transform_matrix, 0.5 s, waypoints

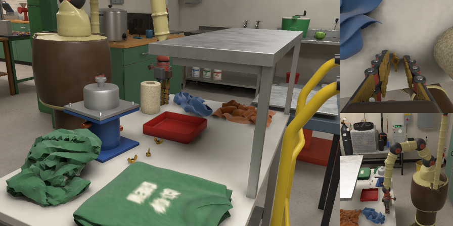R 435 205 22, -1 0 -100, 1 -100 0, 28. Camera 1329 -1020 483, -54 78 -33, 82 57 3
matrix: 1.000 0.008 -0.006 0.435 0.008 -1.000 -0.001 0.205 -0.006 0.001 -1.000 0.022; gripper: 0.028

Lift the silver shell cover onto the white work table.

matrix: 1.000 0.009 -0.006 0.439 0.009 -1.000 -0.001 0.185 -0.006 0.001 -1.000 0.171; gripper: 0.056
